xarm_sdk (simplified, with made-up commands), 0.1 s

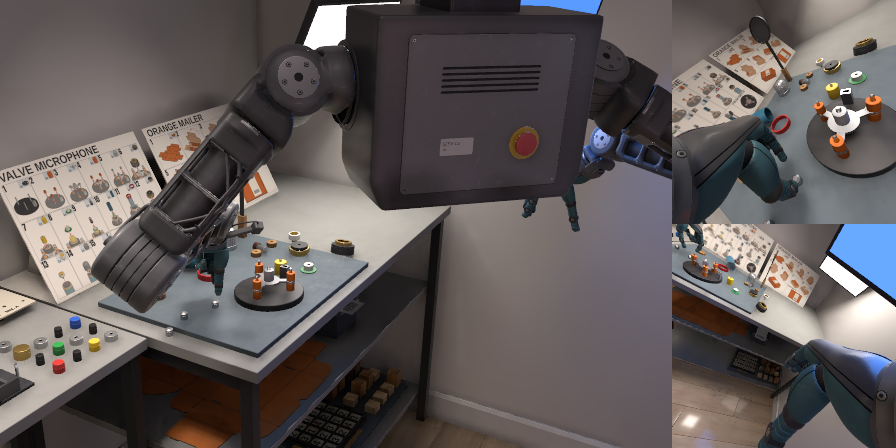R 330 -418 168, 0 1 -100, 86 50 1, 96, tips 15 -12 123, 21 106 124, 4 106 125, -13 107 122. L 390 316 66, 0 0 -100, -100 0 0, 18, tips 15 -24 124, 15 -70 125, 7 -44 74, -10 -40 66. Base. Camera -975 498 738, 89 -28 -37, -29 -96 3
right.set_servo_cartesian([329.6, -417.9, 168.1, 179.6, -0.1, 120.2])
right.set_gripper_position(850)
right.move_thumb(14.9, -12.0, 123.1)
right.move_index(21.1, 105.7, 124.2)
right.move_middle(3.9, 106.3, 125.3)
right.move_ring(-12.5, 106.7, 121.6)
left.set_servo_cartesian([389.8, 315.8, 66.0, -179.8, 0.1, -89.8])
left.set_gripper_position(162)
left.move_thumb(15.5, -23.7, 124.2)
left.move_index(15.4, -70.1, 125.2)
left.move_middle(6.7, -43.8, 74.1)
left.move_ring(-10.1, -40.3, 65.7)
base.move(0.0, 0.0, 0.0)

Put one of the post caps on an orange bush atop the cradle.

right.set_servo_cartesian([329.9, -418.4, 168.3, 179.7, -0.1, 120.2])
left.set_servo_cartesian([389.5, 319.9, 56.0, -179.8, 0.1, -90.0])
left.set_gripper_position(160)
left.move_thumb(15.6, -23.8, 124.2)
left.move_index(15.8, -70.7, 125.6)
left.move_middle(6.6, -44.1, 73.6)
left.move_ring(-10.1, -40.5, 65.1)
